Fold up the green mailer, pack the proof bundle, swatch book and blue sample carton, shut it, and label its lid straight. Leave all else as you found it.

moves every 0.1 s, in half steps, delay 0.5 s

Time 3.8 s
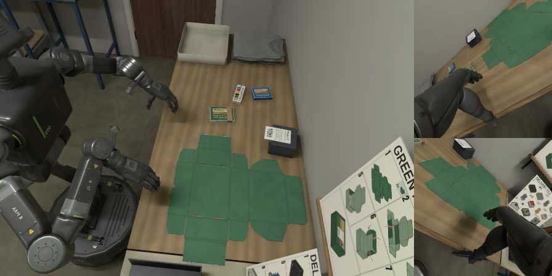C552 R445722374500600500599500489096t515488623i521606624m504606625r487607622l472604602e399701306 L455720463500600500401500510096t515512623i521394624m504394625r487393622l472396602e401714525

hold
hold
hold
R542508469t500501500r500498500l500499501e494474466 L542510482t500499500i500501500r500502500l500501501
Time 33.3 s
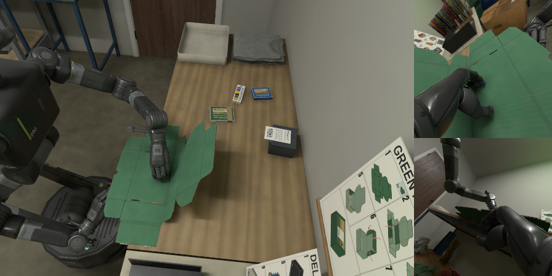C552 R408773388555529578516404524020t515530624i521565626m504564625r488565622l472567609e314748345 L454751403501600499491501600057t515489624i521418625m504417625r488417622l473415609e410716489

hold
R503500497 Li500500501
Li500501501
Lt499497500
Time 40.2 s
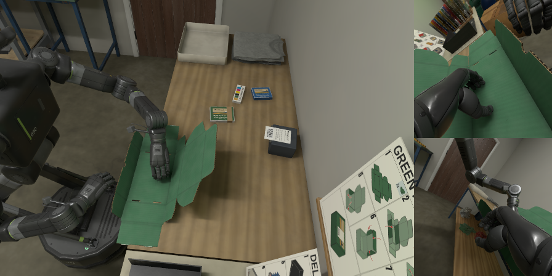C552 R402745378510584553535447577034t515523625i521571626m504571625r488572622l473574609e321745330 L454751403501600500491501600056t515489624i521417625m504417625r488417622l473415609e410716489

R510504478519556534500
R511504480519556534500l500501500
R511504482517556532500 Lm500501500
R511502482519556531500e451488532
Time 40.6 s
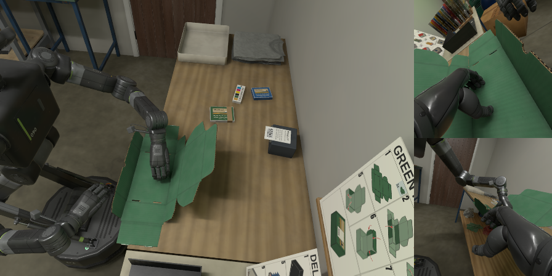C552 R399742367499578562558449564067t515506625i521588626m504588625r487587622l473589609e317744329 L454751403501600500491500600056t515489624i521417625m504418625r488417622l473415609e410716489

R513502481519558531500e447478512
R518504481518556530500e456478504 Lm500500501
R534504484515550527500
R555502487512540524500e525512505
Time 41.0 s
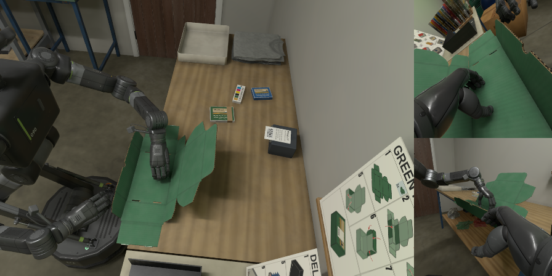C552 R401743363507570571586459532070t515504625i521589626m504589625r488590622l473592608e308743336 L454751403501600500491500600056t515489624i521417625m504418625r488417622l473415609e411716489

R577502494507524515500e558522479 Li501502500
R589502502502510506500t500502500i500499500m500497500r500498500l500497501e580526468
R588502519t500507500i500494500m500492500r500492500l500492501
R577500537500502497500t500511500i500490500m500488500r500489500l500488500
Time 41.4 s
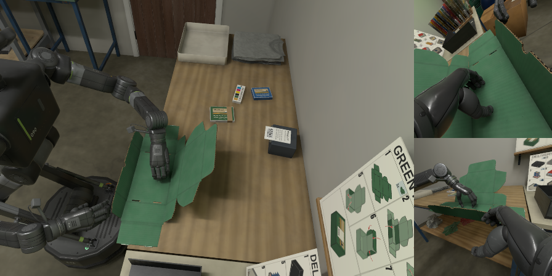C552 R404743359521564574597479490070t515504625i521589626m504589625r488590622l473591609e298740341 L454751403501600500491500600056t515489624i521417625m504418625r488417622l473415609e411716489

R555498558t500511500i500490500m500488500r500489500l500490500e551520525
R535498571500500497500t500510500i500488500m500488500r500488500l499491499e528512518 Lt499495499
R515498569t500510500i500487500m500488500r500488500l500488500e509506513 Lm499499500
R504500560t500510500i500486500m500488500r500487500l500489500e499502508 Li500500501
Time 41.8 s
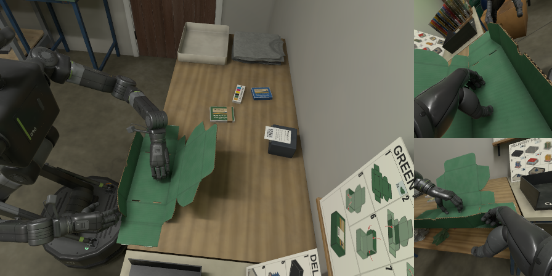C552 R418743358527562574596488476067t515505625i521587626m504587625r488589622l473590609e311745337 L454751403501600500491500600056t515489624i521418625m504418625r488417622l473415609e410716489

R497500545t500510500i500496500m500494500r500494500l500495500e493500504 Lt500494500
R493500532t500504500i500502500m500494500r500494499l500495500e490498498 Lm500499501
R494500518t500499500m500494500r500494499l500495500e492498497
Rm500497500e496498498
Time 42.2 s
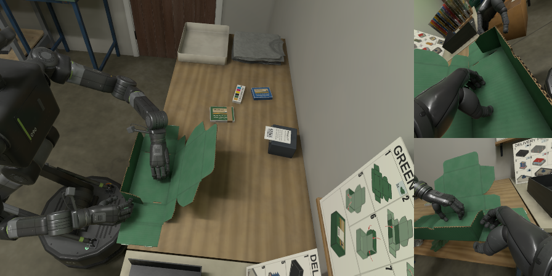C552 R427743368528562574596486475041t515518625i521574626m504572626r488574622l472576609e318748340 L454751403501600500491501600056t515489624i521419625m504418625r488417622l473415609e410716489

Rt501516496i500489497m500497498r500495500l500495500
Rt503527492i499483496m500496497 Li500500499m501500500
Rt502522494i500487497 Lt500495501
Ri500493498m501493497r501495498
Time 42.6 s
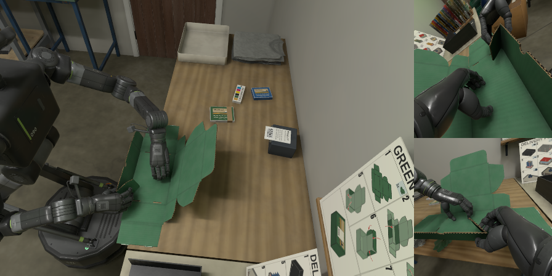C552 R426743376528562574596486475024t515526625i521568626m504563626r488564622l473566609e317747341 L454751403501600499491501600056t515488624i521418626m503418625r488417622l473415609e410716489

Rt500512495i500493497m500496498r501491496l500499500
Rt501516493i499490496m500495498
Rt501520491i499489496m500495498 Lt499496500
Rt502524489i499488495m501494498 Lm500501500
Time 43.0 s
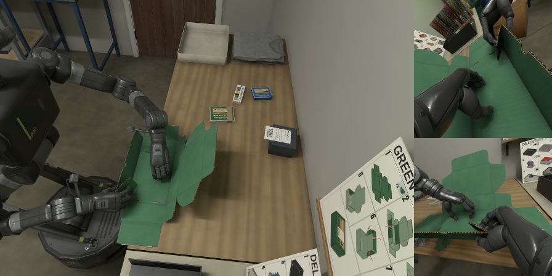C552 R426743377528562574596486476006t516537622i520557624m504559624r487559622l473560609e317747341 L454751403501600499491501600056t515488624i521418626m504417625r488417622l473415609e410716489

Rt502527486i500486494m501493497r501492497 Lt499497500
Ri500486493
Rt503529485i500482492m500489496r501491496l500496500
R502498493t501515494i499491497m500495498r500496498l500498500
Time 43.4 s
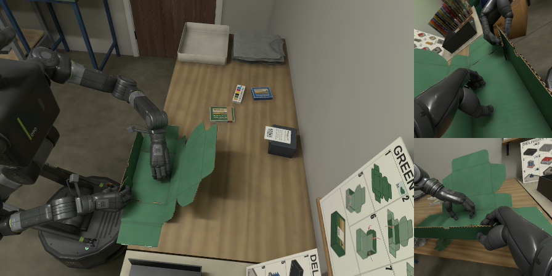C552 R426743377528561574596486476003t516539622i520556623m504557623r488557621l473559609e317747341 L454751403501600500491500600055t515488625i521418625m504417625r488417622l473415609e411716489

R500494487500502503500t499500500i497500500m500501500r500501500l500501500 Li499499501
R497488479t499501500i494502500r500501500
R497484469498502504500t500500499i498502500m500501500r500501500l500503500
R496480461500500503500t500500499i499502500m500502500r500502500l500503500 Lt500498500
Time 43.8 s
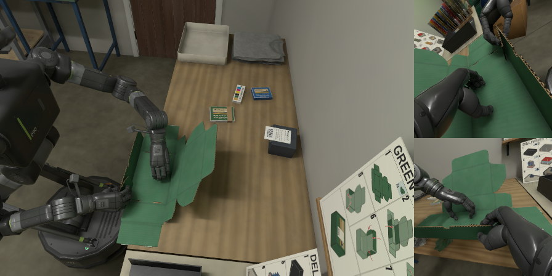C552 R426743377528561574596486476002t516539622i523555623m505557624r488557621l473559609e317747341 L454751403501600500491500600055t515488625i521418625m504417625r488417622l473415609e411716489

R495474451t501499499i500502500m500503500r500503500l500503500 Li500499500
R498466433t500492500i500509500m500509500r500510500l500509500
R505456414t500483501i500517501m500515501r500514500l499516500 Li501498500
R531454407498496504500t500478502i500521501m500517501r500517500l499518500
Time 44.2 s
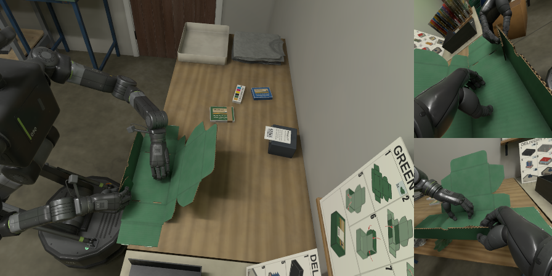C552 R425742375528562574596487475006t515536623i521557624m504558624r488558621l473559609e317747340 L454751403501600500491500600055t515488625i521418626m504418625r488417622l473415609e411716489

R564462415497492508500t500479501i500521501m500518501r500519500l499520500 Lt501498500
R598474436493488514500t500484500i500515500m500516500r500515501l501513500
R621486456490486516500t500490500r500511500l501507499e653470439 Lm500499500
R633494470489484518500m500506500l501504499e662464458 Li501497500
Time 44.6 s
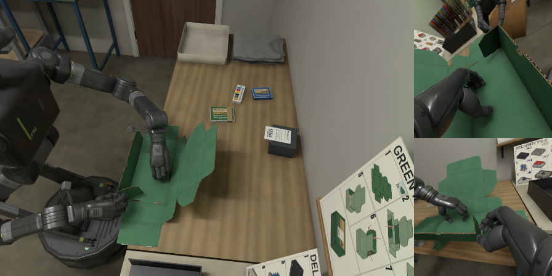C552 R424736362527562574596487475023t515528623i521567624m504567624r487567621l473569610e317744328 L454751403501600500491500600055t514488624i520418625m504418625r488417622l473415609e410716489

R636498477489484518500e660456478 Lt500498500
R635500481490486516500e652448493
R633502486491490513500e641448510
R633504488492494512500 Li500497501m499499501
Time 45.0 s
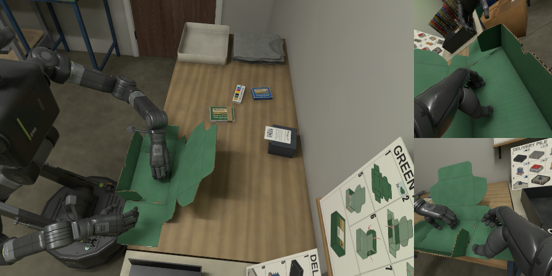C552 R436730350519565573598492481064t515507624i521587625m504586625r487586622l472589609e331740316 L454751403501600500491500600055t515488624i521419625m504418625r488417622l473415609e410716489

R633506491494498511500
R623520502495502510500
R604544519
R567564537497502503500 Li500496500
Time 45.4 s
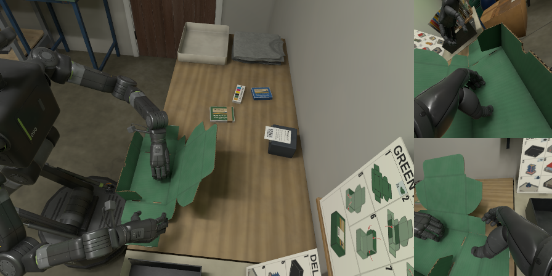C552 R460730345504571570600503491070t515504624i520589625m504589625r487590621l473592608e360732310 L454751403501600500491500600055t515489624i522418625m504418625r488417622l473415609e411716489

R519574547500500500500
R471562546503502500500 Li499495500
R434538536507502499500
R420512532511502501500t500507500i501493500m500494500r500494500l500493501 Lt499499501
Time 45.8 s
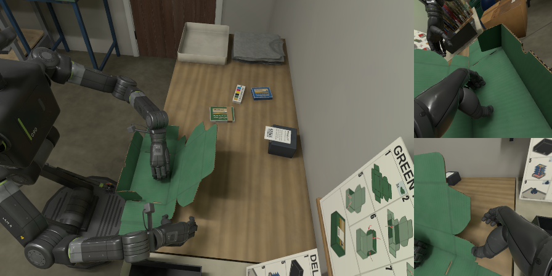C552 R483732343498573568599510493070t515504624i520589625m504589625r487590621l473592608e384721315 L454751403500600499491501600055t515489624i521419626m504418625r488417622l473415609e410716489

R421500537518502506500t500512500i501488500m500489500r500488500l500487501
R437494546523504512500t500513500i500487500m500488500r500488500l500487500 Lm500499501
R454492560532504515500t500511500i500488500m500488500r500488500l500489500
R474494568535504512500t501509500i500488500m500488500r500488500l499489500 Li500497500m501498501
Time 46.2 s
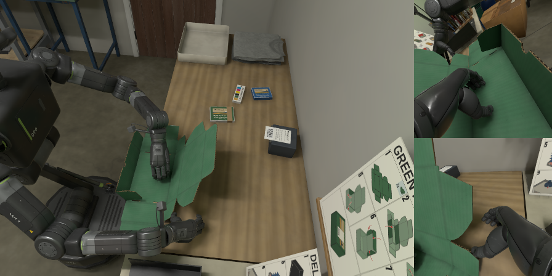C552 R484744351498572570599511492070t515505624i520589625m504589625r487590621l473592608e385725321 L454751403500600499491501600055t515488624i521418626m504418625r488417622l473415609e410716489

R494496569535506507500t502508500i500489500m500488500r500488500l500488500
R507498557528506502500t502508500i500490500m500489500r500489500l500490500
R514500544518504500500t502508500i500496500m500495500r500495500l500495500
R514500525t501498500i500499500m499500500r500495500l500496500 Lt499499500i501499500
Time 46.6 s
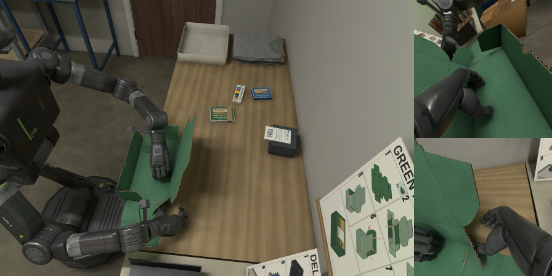C552 R472743358497564577598516492045t514518624i521577625m504578625r487578621l473578609e375732320 L454751403500600500491500600056t515489625i521417626m504418625r488417622l473415609e411716489

Rt502502499i500498499m500500499 Li501500500
R504500505t501505499i500495499m500497499r500497500
Rt501509498i500494499m500496499r500496500l500496500 Lt498499499i500501499
Rt501509498l500497500 Lm500497500
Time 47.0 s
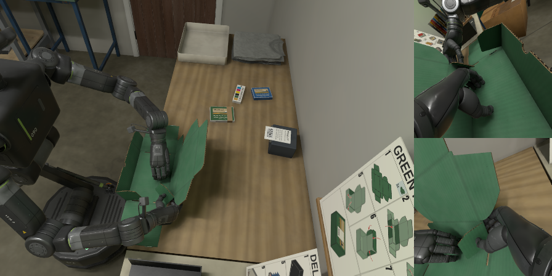C552 R471742370497546589597521492020t514528624i521564625m504563625r487563622l473564609e373737328 L454751403501600500491500600057t516489625i521415626m504418625r488417622l473415609e411716489

Rt501508498i499493498m500497499r500497500l500497500 Li500502500
Rt501507499i499493498r500498500 Lt498498500
Rt501507499i499492498m500497500l500499500
Rt500507498i500493498m500498500r500499500l500499500 Li500502500
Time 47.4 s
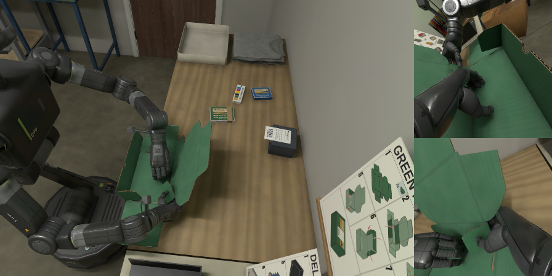C552 R472742372497545589597521492018t514529624i521563625m504562625r487560622l473562609e374737329 L454751403501600500491500600057t516489625i521415626m504418625r488417622l473415609e411716489

Rt500508498i500492498m500497500r500498500l500498500 Li500503500m499497501
Rt500509497i500492498m500497499r500498500l500497500 Lt498498500
Rt500509497i500492497m500497499r500498500 Lt498497501
Rt501511497i500490497m500497500r500498500l500498500 Lt498497501i501504501
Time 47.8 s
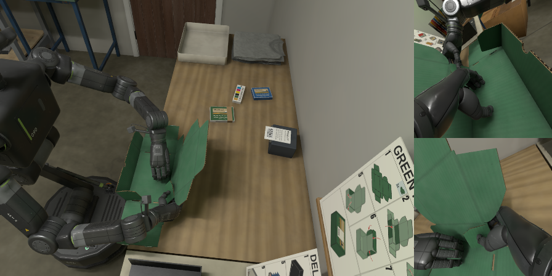C552 R472742372497545589597521492009t515535623i521559624m504559624r487556622l473559609e373737329 L454751403501600499491501600057t515489624i521416625m504418625r488417622l473415609e410716489

Rt501512496i499489497r500498500 Lm500497502
Rt501513495i499489496m500497499
R502500496500500497500t500507498i499495498m500499499r500500499 Lm500498501
R501498489499500493500t500500499i500500499m500500499r500501500 Li500503500
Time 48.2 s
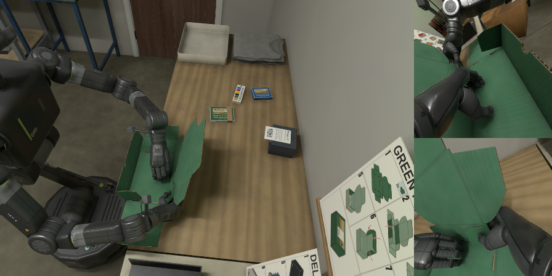C552 R472742372497545589597521492003t515538622i521557625m504556624r487554622l473556609e374737329 L454751403501600499491501600057t515489624i521416625m504418625r488417622l473415609e410716489

R503498482497500487500t500499500i500501500m500502500r500502500l500502500
R503496476497500484500t500498500i501501500m500502500r500503501l500503500
R504494470494500487500t500501500i500499500m500501500r500501500l500501500 Li500503499
R504492462488498492500t500501499i500499499r500501500
R505484448479498497500t499495499i500505499m500508500r500507500l500507500
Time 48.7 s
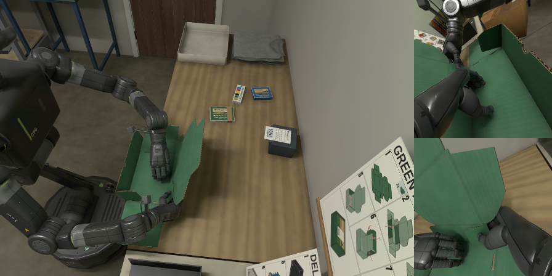C552 R472742372497545589598521492002t515538623i521556625m504554624r487552621l473555609e373737329 L454751403501600499491501600057t515489625i521418626m504417626r488417622l473415609e410716489

R502476435474496501500t499485500i500513499m500515501r500518500l500516500 Li500499500
R493462419470496502500t499480502i500521500m500516502r500522500l498520500 Li500497500
R481452408467496502500t500481502i500519501m500517502l500517500
R480454422472498501500i500511501m500513501r500512500l500512500 Lm500499501
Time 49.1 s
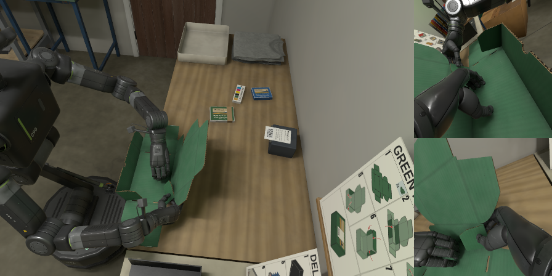C552 R472742368501547589599512492008t516535623i522560625m504556624r487555622l473557609e372737328 L454751403501600499491501600056t515489625i521418626m504417626r488417622l473415609e410716489

R488472455r500507500l501507500
R497490487494498502500l500505500 Lm501499501
hold
hold
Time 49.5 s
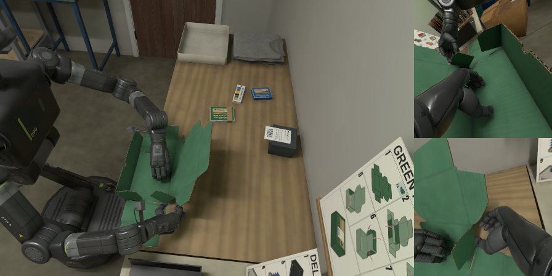C552 R472738356500559581599510493032t515523623i521571625m504569625r487570622l473571610e374732320 L454751403501600500491500600056t515489625i521419625m504417625r488417622l473415609e411716489

R461476523483500496500t500498500i500502500m500502500r500502500l500502500 L489476509
R423450543465498490500t500492500i500507500m500507500r500507500l501504500 L481432514t497500500i500497501m500495501r500497500l500497500e511474522
R396436566451492487500t500488500i500512500m500512500r500512500l501507498 L470390521496496501500t499507499i500493500m500492500r500494500l500496500e512462535
R401442578450484485500l500507498 L462384533490494501500t501508500i500494500m500494499
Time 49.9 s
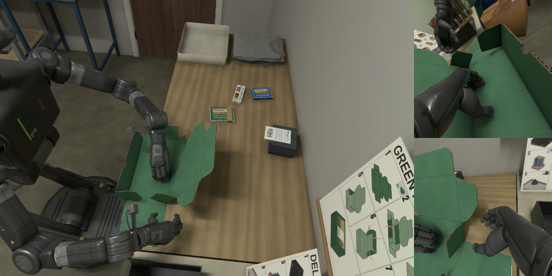C552 R469733345499569572599510492056t515512625i521582626m504582626r487582622l473584610e373727313 L454751403501600500491500600056t515489625i521418625m504417625r488417622l473415609e411716489

R428466591454468487500l499507498 L449410560478488506500m500498499l500497499
R459490602458456488500 L438442588468484509500t502503500
R485510608464444492500 L430468606461480513500
R493520612464442492500 L427476611458478513500
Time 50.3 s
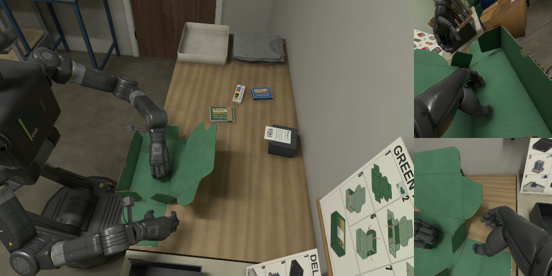C552 R464730348500576565599507492061t515509625i521585626m504585626r487585622l473587609e370728310 L453747404500600500491500600056t513487625i521417625m504416626r488416622l473414609e411714491

R498534608467444492500 L425480609459476514500
R498552605465450490500 L426486604458474515500
R498578589470464489500 L433496584460468521500
R498598571474480488500 L444510564463462527500
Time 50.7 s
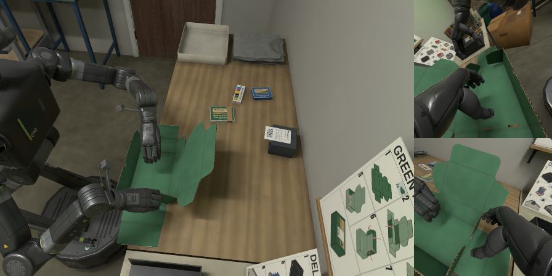C552 R450723362499592540600498508080t515499625i521594626m504594626r487595622l473595607e371725308 L444729413498599489484511598069t514495625i521411625m504410625r488411622l473411609e407712504

R498602547481492490500 L454520545468456533500
R498588528487498491500 L461526534470456536500
R499564511 L466530524472456538500
R498548504 L466532519472456538500e434452528
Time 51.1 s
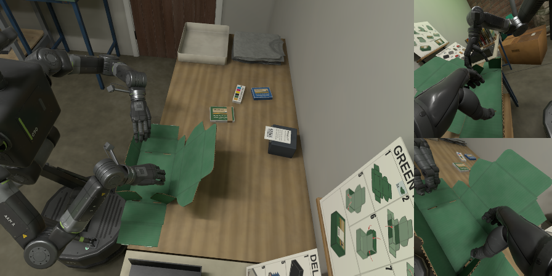C552 R449730382493598516590499543080t515499625i521594626m504594626r487595622l473594607e383723316 L431725432494592462468534588070t515496624i521411625m504411625r488411622l473412609e381712529

R500524500 L466532516472456538500e443458520
R497520497 L469534516472456538500
L471534515472456538500
Rt501501500 L472534514475456538500
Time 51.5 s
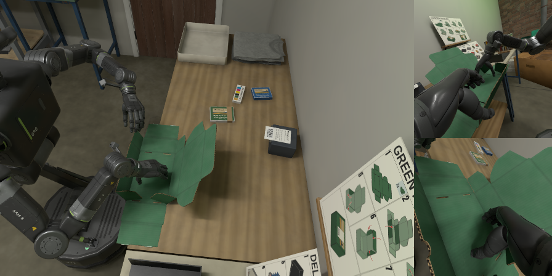C552 R449747392499600501586500551080t515499625i521594626m504594626r487595622l473594607e382728323 L422727442491580441440543568070t515496624i521411625m504411625r488411622l473412609e359704542

Rm501503500 L469534513473456539500
R496520495500500503500t501502500 L471532512476460537500
L481522509484472524500
R497520497m501503501
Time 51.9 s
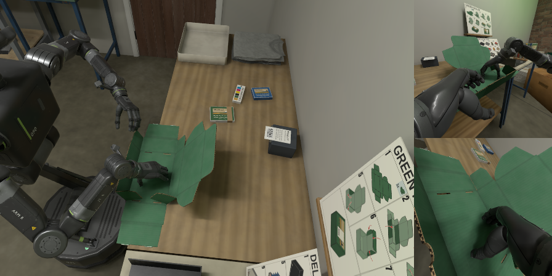C552 R449751393501600500586499551080t514498624i521594626m503593625r487595622l473594607e381730324 L415732445493565424415535539070t515496624i521411625m504411625r488411622l473412609e347696546

Rt502501501
Ri499499500
Rt502502501m501504502
hold
